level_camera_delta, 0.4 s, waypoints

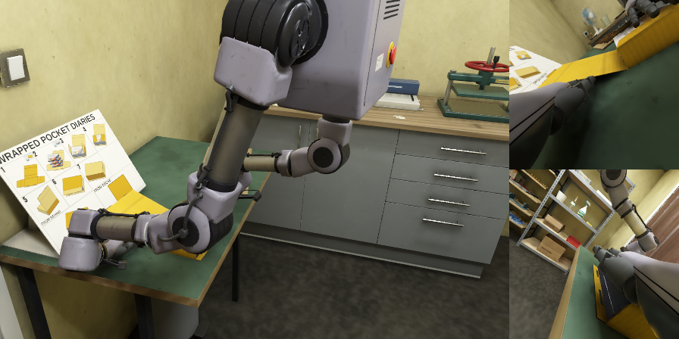R -94 684 922, -18 90 -40, -36 -44 -82, 29, tips 56 104 75, 30 143 97, 5 153 102, -20 144 98, -44 120 88. L -339 701 823, 0 97 26, -2 26 -97, 29, tips 55 -104 74, 30 -143 97, 5 -153 102, -20 -144 98, -44 -123 85. Base. Camera 1518, 1 44 90, 100 -3 0

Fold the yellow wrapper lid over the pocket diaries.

R501502500501500499499t501500500i500500501m500496504r500498501l499502496 L518460502510506499499t500500500i500501501m500499500r500500500l500499500 B500500500
